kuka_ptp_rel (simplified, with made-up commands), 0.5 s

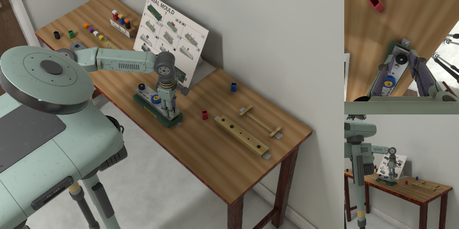R joints -81 109 82 129 71 85 18, 578 90 78, 0 0 -100, -91 -42 0, 38. Torso joints 590. Base. Camera -108 -880 1437, 37 53 -76, 75 -66 -9

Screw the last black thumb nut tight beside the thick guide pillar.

PTP_REL {A1 -0.23, A2 -0.19, A3 -0.17, A4 0.06, A5 -0.03, A6 -0.03, A7 -59.34}
